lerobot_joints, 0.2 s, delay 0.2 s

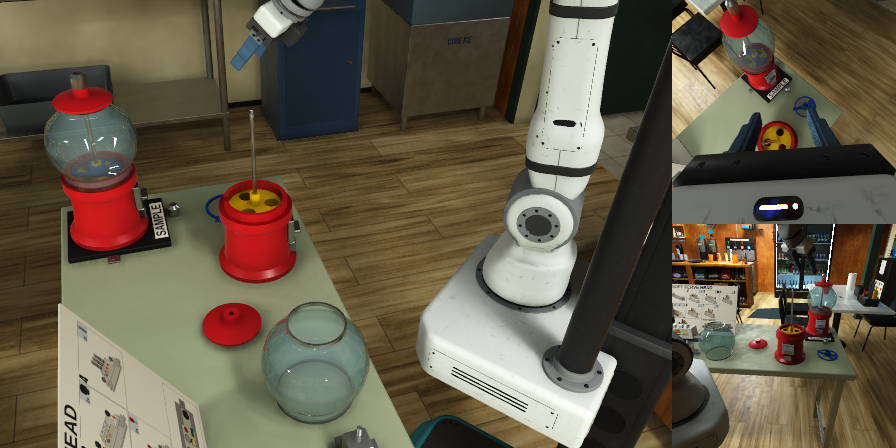R joints -11 -1 108 0 34 1, 583 105 1250, 61 12 -78, 19 -98 -1, 60. Torso joints 528. Base. Camera -128 906 1685, 44 -67 -60, -82 -57 4
{"j1.pos": -11.3, "j2.pos": -1.0, "j3.pos": 108.3, "j4.pos": 0.2, "j5.pos": 34.4, "j6.pos": 0.6, "grip.pos": 54, "t1.pos": 528.3, "forward.pos": 0.0, "left.pos": 0.0, "turn_left.pos": 0.0}

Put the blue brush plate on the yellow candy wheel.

{"j1.pos": 0.6, "j2.pos": 10.5, "j3.pos": 98.2, "j4.pos": 23.4, "j5.pos": 37.5, "j6.pos": -37.8, "grip.pos": 54, "t1.pos": 528.2, "forward.pos": 0.0, "left.pos": 0.0, "turn_left.pos": 0.0}
